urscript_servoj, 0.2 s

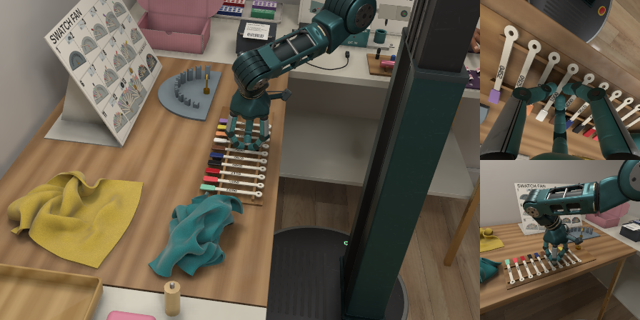R joints -40 -6 83 -31 -103 -50, 268 88 22, 0 0 -100, -1 100 0, 11, tips 0 -15 153, 11 7 151, -12 7 151. Torso joints 834. Base. Camera 196 1151 766, 6 -80 -60, -99 -13 7
servoj([-0.7059, -0.1094, 1.4568, -0.5349, -1.8007, -0.8791])
rq_move(235)
set_thumb([0.000, -0.015, 0.153])
set_index([0.011, 0.007, 0.151])
set_middle([-0.012, 0.007, 0.151])
set_torso([0.834])
set_base([0.000, 0.000, 0.0000])

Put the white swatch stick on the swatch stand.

servoj([-0.7035, -0.1214, 1.5146, -0.5400, -1.8408, -0.9015])
rq_move(255)
set_thumb([0.000, -0.009, 0.150])
set_index([0.008, 0.004, 0.150])
set_middle([-0.008, 0.004, 0.149])
set_base([0.000, 0.000, 0.0004])
